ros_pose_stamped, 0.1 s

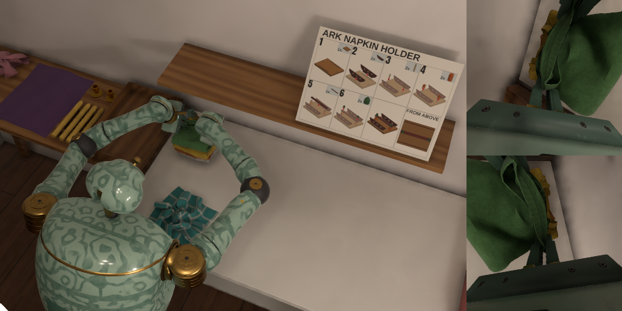R 737 -77 94, 55 13 -83, 84 -10 54, 8. L 736 45 96, 54 -17 -82, -84 -8 -53, 10. Base. Camera -498 -621 1648, 58 22 -78, 36 -93 1
right_pose: {position: {x: 0.7369, y: -0.0774, z: 0.0938}, orientation: {x: 0.696, y: 0.654, z: 0.257, w: 0.146}}
right_gripper: {position: 0.0075}
left_pose: {position: {x: 0.7355, y: 0.0447, z: 0.0957}, orientation: {x: -0.686, y: 0.664, z: -0.265, w: 0.132}}
left_gripper: {position: 0.0097}
base: {forward: 0.0000, left: 0.0000, turn_left: 0.000}

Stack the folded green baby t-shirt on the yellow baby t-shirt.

right_pose: {position: {x: 0.7438, y: -0.0792, z: 0.0945}, orientation: {x: 0.697, y: 0.654, z: 0.257, w: 0.142}}
right_gripper: {position: 0.0293}
left_pose: {position: {x: 0.7425, y: 0.0436, z: 0.0957}, orientation: {x: -0.687, y: 0.663, z: -0.267, w: 0.132}}
left_gripper: {position: 0.0197}
